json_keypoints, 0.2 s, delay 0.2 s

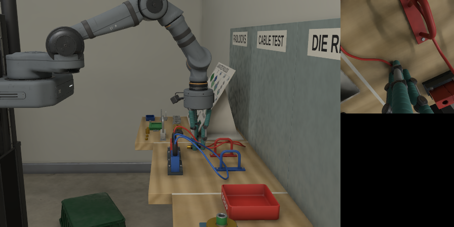R 605 55 873, 0 0 -100, 28 -96 0, 19. Camera 514 -1176 1252, 0 98 -21, 100 0 0
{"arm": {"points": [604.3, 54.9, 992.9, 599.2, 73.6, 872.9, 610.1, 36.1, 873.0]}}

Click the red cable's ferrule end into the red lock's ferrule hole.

{"arm": {"points": [595.0, 58.7, 1013.0, 600.1, 63.3, 892.7, 605.5, 43.6, 894.0]}}
